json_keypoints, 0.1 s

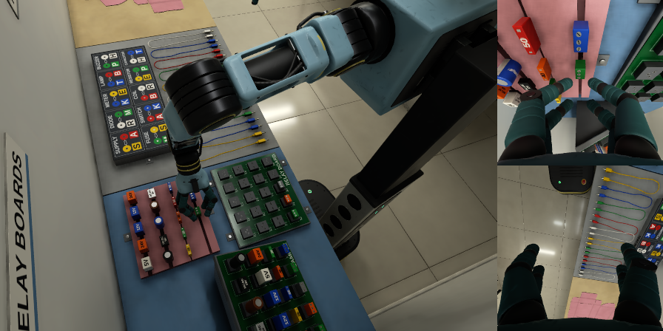R 460 84 1183, 0 0 -100, 0 100 0, 112, tips 19 -66 131, 19 66 131, -19 66 131, -19 -66 131. L 98 528 864, -49 11 -86, -21 -98 -1, 20, tips 19 18 131, 19 -18 131, -19 -18 131, -19 18 131. Base. Camera -223 670 1684, 39 -36 -85, -55 -83 10
{"right": {"points": [460.5, 84.0, 1302.9, 460.1, 17.8, 1183.1, 460.3, 149.5, 1182.8], "thumb": [18.6, -65.8, 131.2], "index": [18.6, 65.7, 131.2], "middle": [-18.6, 65.7, 131.2], "ring": [-18.6, -65.7, 131.2]}, "left": {"points": [156.7, 514.7, 967.4, 93.6, 508.0, 863.5, 101.9, 547.4, 863.8], "thumb": [18.9, 18.4, 131.1], "index": [18.6, -18.1, 130.7], "middle": [-18.6, -18.4, 131.0], "ring": [-18.6, 18.1, 131.0]}, "base": [0.0, 0.0, 0.000]}

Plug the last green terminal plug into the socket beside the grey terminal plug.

{"right": {"points": [460.6, 84.1, 1302.8, 460.2, 18.0, 1182.9, 460.4, 149.7, 1182.7]}, "left": {"points": [157.3, 514.2, 956.6, 94.2, 507.6, 852.7, 102.5, 547.0, 853.0], "thumb": [18.9, 17.9, 131.4], "index": [18.6, -18.2, 130.7], "middle": [-18.6, -18.7, 131.1], "ring": [-18.6, 17.8, 131.3]}, "base": [0.1, -0.2, 0.000]}
